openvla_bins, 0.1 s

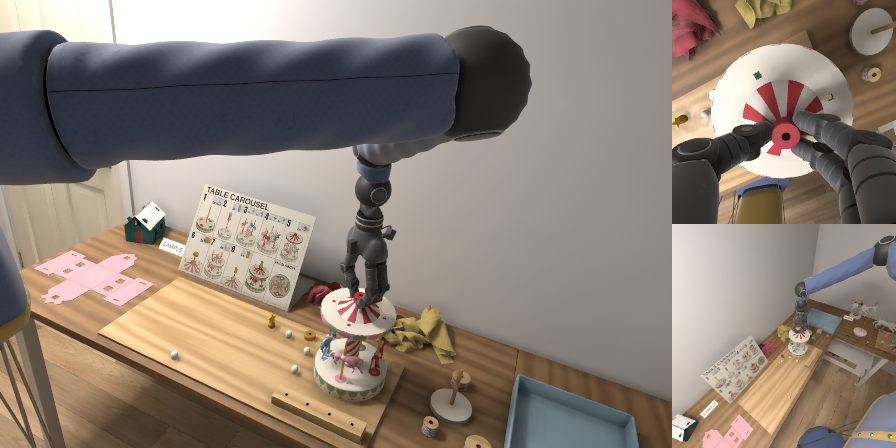R 58 166 1077, -8 90 42, 58 38 -72, 17, tips 0 -22 176, 15 18 178, -15 18 178. Base. Camera 1645, 10 -89 -45

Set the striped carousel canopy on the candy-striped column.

127 131 130 128 128 128 4 128 128 128 128 128 128 128 128 128 128 128 128
